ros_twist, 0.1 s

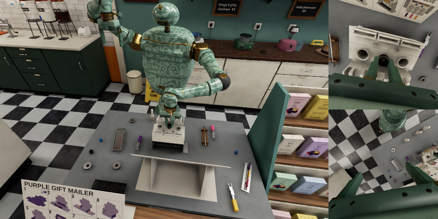R 344 -226 551, 0 0 -100, 0 100 0, 110. L 492 199 181, 0 -1 -100, 25 -97 0, 24. Base. Camera 1102 414 858, -70 -29 -66, -38 92 1

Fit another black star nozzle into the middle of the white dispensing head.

right_twist: {linear: {x: 0.000, y: 0.000, z: 0.000}, angular: {x: 0.00, y: 0.00, z: 0.00}}
right_gripper: {position: 0.110}
left_twist: {linear: {x: -0.006, y: -0.002, z: -0.025}, angular: {x: 0.00, y: 0.00, z: 0.00}}
left_gripper: {position: 0.019}
cmd_vel: {linear: {x: 0.000, y: 0.000}, angular: {z: 0.00}}
